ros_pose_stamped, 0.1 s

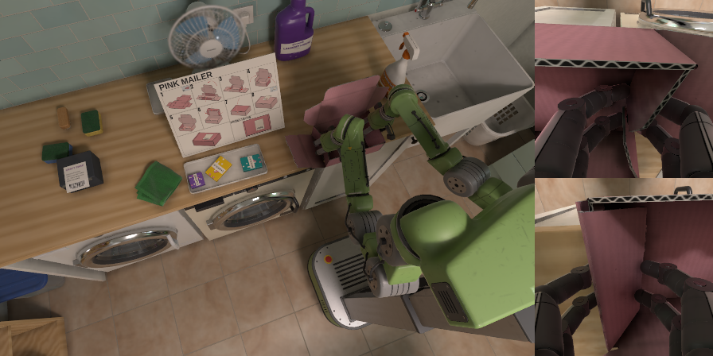R 515 -58 941, 16 5 -99, 1 100 5, 40, tips 19 -30 147, 18 26 146, -18 20 146, -18 -31 146. L 512 129 919, 26 4 -96, -1 100 4, 0, tips 18 14 144, 18 -1 143, -18 -4 144, -18 10 145. Base. Camera 64 549 2021, 34 -14 -93, -34 -94 2
right_pose: {position: {x: 0.5153, y: -0.0583, z: 0.9408}, orientation: {x: 0.007, y: 0.997, z: 0.024, w: 0.079}}
right_gripper: {position: 0.0398}
right_thumb: {thumb_x: 0.0188, thumb_y: -0.0302, thumb_z: 0.1466}
right_index: {index_x: 0.0184, index_y: 0.0256, index_z: 0.1463}
right_middle: {middle_x: -0.0184, middle_y: 0.0197, middle_z: 0.1461}
right_ring: {ring_x: -0.0184, ring_y: -0.0311, ring_z: 0.1464}
left_pose: {position: {x: 0.5115, y: 0.1292, z: 0.9195}, orientation: {x: -0.003, y: 0.991, z: 0.021, w: 0.133}}
left_gripper: {position: 0.0000}
left_thumb: {thumb_x: 0.0175, thumb_y: 0.0141, thumb_z: 0.1436}
left_index: {index_x: 0.0184, index_y: -0.0009, index_z: 0.1430}
left_middle: {middle_x: -0.0184, middle_y: -0.0044, middle_z: 0.1444}
left_ring: {ring_x: -0.0184, ring_y: 0.0100, ring_z: 0.1448}
base: {forward: 0.0000, left: 0.0000, turn_left: 0.000}

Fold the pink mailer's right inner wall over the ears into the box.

right_pose: {position: {x: 0.5166, y: -0.0599, z: 0.9325}, orientation: {x: 0.007, y: 0.999, z: 0.007, w: 0.044}}
right_gripper: {position: 0.0100}
right_thumb: {thumb_x: 0.0188, thumb_y: -0.0152, thumb_z: 0.1426}
right_index: {index_x: 0.0184, index_y: 0.0047, index_z: 0.1393}
right_middle: {middle_x: -0.0184, middle_y: -0.0003, middle_z: 0.1381}
right_ring: {ring_x: -0.0184, ring_y: -0.0091, ring_z: 0.1404}
left_pose: {position: {x: 0.5110, y: 0.1291, z: 0.9066}, orientation: {x: -0.005, y: 0.992, z: 0.016, w: 0.127}}
left_thumb: {thumb_x: 0.0180, thumb_y: 0.0102, thumb_z: 0.1431}
left_index: {index_x: 0.0184, index_y: 0.0047, index_z: 0.1406}
left_middle: {middle_x: -0.0184, middle_y: 0.0059, middle_z: 0.1397}
left_ring: {ring_x: -0.0184, ring_y: -0.0010, ring_z: 0.1406}
base: {forward: 0.0000, left: 0.0001, turn_left: 0.000}
